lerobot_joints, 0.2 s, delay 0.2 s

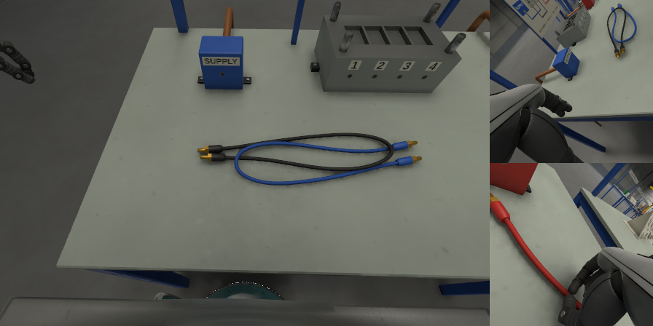R joints 98 83 -108 47 89 -40 26, 425 -797 3, 0 0 -100, 59 -81 0, 0, tips 17 38 107, 19 56 108, 7 45 63. L joints 40 69 5 101 97 -96 -31, 450 420 165, 0 0 -100, -65 76 0, 96, tips 15 12 123, 21 -104 125, 4 -107 125. Torso joints 232. Base. Head 1 59. Camera 168 1 420, 51 1 -86, 2 -100 0
{"right_j1.pos": 98.1, "right_j2.pos": 82.7, "right_j3.pos": -108.2, "right_j4.pos": 47.3, "right_j5.pos": 88.7, "right_j6.pos": -39.7, "right_j7.pos": 26.0, "right_grip.pos": 0, "right_thumb_x.pos": 16.9, "right_thumb_y.pos": 38.2, "right_thumb_z.pos": 107.2, "right_index_x.pos": 18.6, "right_index_y.pos": 55.9, "right_index_z.pos": 107.9, "right_middle_x.pos": 6.6, "right_middle_y.pos": 44.7, "right_middle_z.pos": 62.8, "left_j1.pos": 39.5, "left_j2.pos": 68.8, "left_j3.pos": 5.3, "left_j4.pos": 100.8, "left_j5.pos": 97.4, "left_j6.pos": -96.1, "left_j7.pos": -30.9, "left_grip.pos": 100, "left_thumb_x.pos": 15.3, "left_thumb_y.pos": 12.3, "left_thumb_z.pos": 123.0, "left_index_x.pos": 21.3, "left_index_y.pos": -103.7, "left_index_z.pos": 124.9, "left_middle_x.pos": 3.9, "left_middle_y.pos": -106.8, "left_middle_z.pos": 124.7, "t1.pos": 232.1, "forward.pos": 0.0, "left.pos": 0.0, "turn_left.pos": 0.0, "pan.pos": 1.1, "tilt.pos": 59.0}

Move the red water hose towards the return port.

{"right_j1.pos": 97.8, "right_j2.pos": 82.4, "right_j3.pos": -108.3, "right_j4.pos": 47.0, "right_j5.pos": 88.8, "right_j6.pos": -39.2, "right_j7.pos": 26.1, "right_grip.pos": 0, "right_thumb_x.pos": 18.0, "right_thumb_y.pos": 44.9, "right_thumb_z.pos": 103.6, "right_index_x.pos": 19.5, "right_index_y.pos": 50.0, "right_index_z.pos": 104.9, "right_middle_x.pos": 6.6, "right_middle_y.pos": 44.3, "right_middle_z.pos": 63.1, "left_j1.pos": 39.5, "left_j2.pos": 68.8, "left_j3.pos": 5.3, "left_j4.pos": 100.8, "left_j5.pos": 97.4, "left_j6.pos": -96.0, "left_j7.pos": -31.0, "left_grip.pos": 100, "left_thumb_x.pos": 15.2, "left_thumb_y.pos": 12.0, "left_thumb_z.pos": 123.1, "left_index_x.pos": 21.4, "left_index_y.pos": -105.5, "left_index_z.pos": 124.3, "left_middle_x.pos": 3.8, "left_middle_y.pos": -106.6, "left_middle_z.pos": 124.7, "t1.pos": 232.1, "forward.pos": 0.1, "left.pos": 0.0, "turn_left.pos": 0.0, "pan.pos": 1.1, "tilt.pos": 59.0}
